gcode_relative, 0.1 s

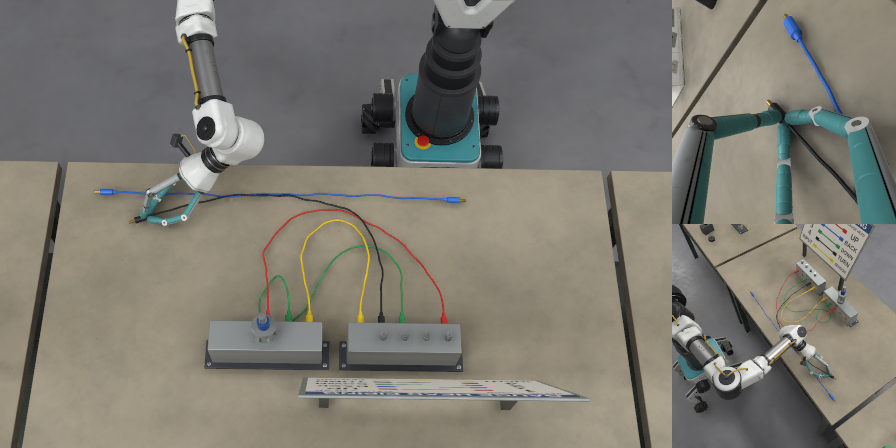R 539 -701 13, 30 -71 -64, -25 59 -77, 4, tips 0 -10 199, 7 4 199, -6 4 199. Base. Camera 1355 -315 1703, -43 1 -90, -2 100 2

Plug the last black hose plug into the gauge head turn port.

G91 G1 X-0.7 Y1.6 Z6.5 A0.0 B0.0 C0.0 S0.0
M100 (thumb) 0.0 1.2 -0.5
M100 (index) -1.5 -1.0 -0.9
M100 (middle) 1.6 -1.0 -0.9
